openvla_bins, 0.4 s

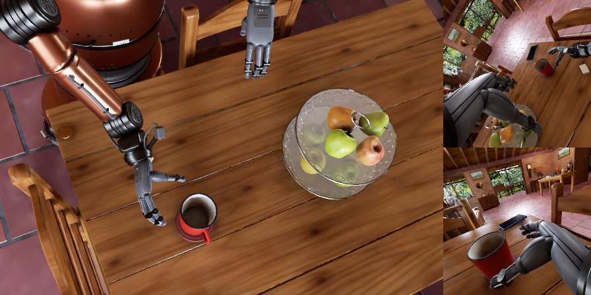R -112 123 1125, 76 53 38, -37 83 -42, 81, tips 13 -18 100, 17 97 100, 3 94 103, -11 95 99. L 51 -193 997, -16 37 92, -12 -93 35, 81, tips 13 10 103, 18 -89 104, 3 -89 105, -11 -90 102. Camera 1976, 16 -37 -92

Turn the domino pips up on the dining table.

117 113 130 115 81 124 202 128 134 128 128 119 129 128 118 128 128 118 128 128 128 128 128 128 128 255 128 128 128 128 128 128 128 128 128 128 128 128
